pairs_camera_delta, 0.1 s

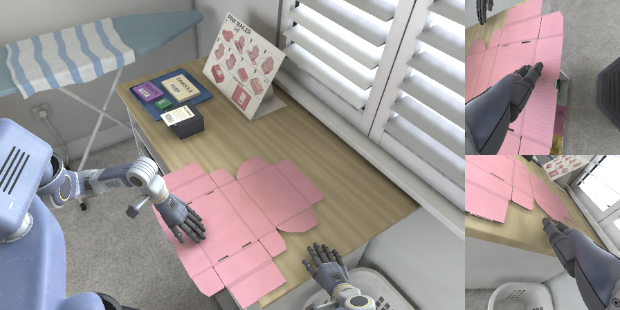R 253 370 1069, -3 51 86, -15 -85 50, 30, tips 55 104 74, 27 144 97, 5 154 102, -18 144 97, -40 123 85. L -196 231 1165, -22 61 76, -91 -41 6, 30, tips 56 -104 74, 27 -143 97, 5 -155 100, -18 -145 97, -40 -122 87. Base. Camera 1773, -1 -69 -72

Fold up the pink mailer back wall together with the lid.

R: position x=+3 y=-8 z=+24 rotation rx=+4.5 ry=-1.8 rz=-1.1 index index_x=+0 index_y=+0 index_z=-1 middle middle_x=+0 middle_y=-1 middle_z=+1 ring ring_x=+0 ring_y=+0 ring_z=+1 little little_x=+0 little_y=+1 little_z=+0 | L: position x=+2 y=+5 z=+8 rotation rx=-0.1 ry=+0.0 rz=+0.0 grip=-1 thumb thumb_x=+0 thumb_y=+0 thumb_z=+0 index index_x=-1 index_y=+0 index_z=+0 middle middle_x=+0 middle_y=+2 middle_z=+1 ring ring_x=+0 ring_y=+0 ring_z=+0 little little_x=-1 little_y=-2 little_z=-3 | base forward=+0 left=+0 turn_left=+0.0
